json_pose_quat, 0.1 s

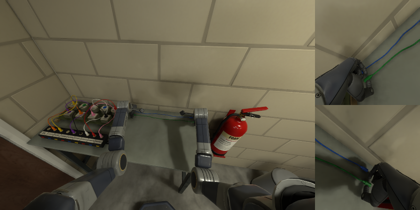R 599 -332 7, -3 -14 -99, 92 -39 3, 10, tips 17 29 106, 18 65 107, 7 43 74, -10 40 66, -21 39 60. L 713 136 6, 6 13 -99, -97 24 -3, 10, tips 17 -29 106, 18 -65 108, 7 -43 75, -10 -40 66, -21 -39 60. Base. Camera 119 -8 624, 75 -6 -66, -8 -100 0
{"right": {"position": [0.599, -0.332, 0.007], "rotation": [0.050, 0.831, 0.551, -0.049], "gripper": 0.010, "thumb": [0.017, 0.029, 0.106], "index": [0.018, 0.065, 0.107], "middle": [0.007, 0.043, 0.074], "ring": [-0.010, 0.040, 0.066], "little": [-0.021, 0.039, 0.060]}, "left": {"position": [0.713, 0.136, 0.006], "rotation": [0.064, -0.615, 0.785, 0.032], "gripper": 0.010, "thumb": [0.017, -0.029, 0.106], "index": [0.018, -0.065, 0.108], "middle": [0.007, -0.043, 0.075], "ring": [-0.010, -0.040, 0.066], "little": [-0.021, -0.039, 0.060]}, "base": [0.000, 0.000, 0.000]}

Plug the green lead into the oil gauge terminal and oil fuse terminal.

{"right": {"position": [0.599, -0.332, -0.002], "rotation": [0.050, 0.831, 0.552, -0.048], "index": [0.017, 0.065, 0.107], "ring": [-0.010, 0.040, 0.065], "little": [-0.021, 0.039, 0.059]}, "left": {"position": [0.713, 0.135, -0.002], "rotation": [0.064, -0.615, 0.785, 0.031], "index": [0.017, -0.064, 0.108]}}
